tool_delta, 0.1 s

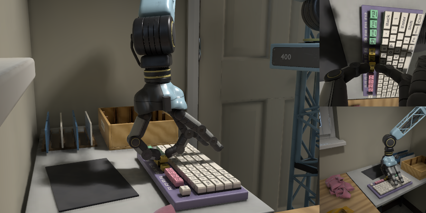R 7 256 735, 7 100 2, 96 -7 28, 10, tips 0 -19 158, 30 122 159, 0 15 160, -30 126 156. Base. Camera 306, 0 18 98, 100 0 0

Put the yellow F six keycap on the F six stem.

R500499509500500500490t500505497i500504496m500492496r500500500 B500500500
